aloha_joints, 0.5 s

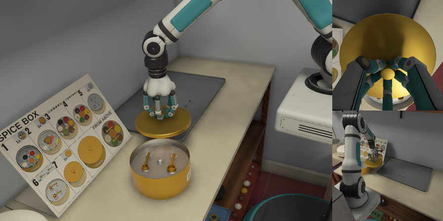R joints -31 29 100 0 51 -120, 526 281 159, 0 0 -100, -87 48 0, 22, tips 0 -19 146, 18 -6 147, 11 16 145, -11 16 146, -18 -6 146. Torso joints 658. Base. Camera 1 960 708, 51 -68 -53, -83 -55 -9
[-0.539, 0.500, 1.753, 0.003, 0.886, -2.098, 0.14, 0.000, -0.019, 0.146, 0.018, -0.006, 0.147, 0.011, 0.016, 0.145, -0.011, 0.016, 0.146, -0.018, -0.006, 0.146, 0.658, 0.000, 0.000, 0.000]

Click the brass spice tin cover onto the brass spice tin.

[-0.650, 0.518, 1.733, 0.013, 0.890, -1.994, 0.05, 0.000, -0.004, 0.138, -0.004, 0.001, 0.133, 0.000, 0.000, 0.135, 0.000, 0.000, 0.135, 0.001, -0.001, 0.134, 0.658, 0.000, 0.000, 0.000]
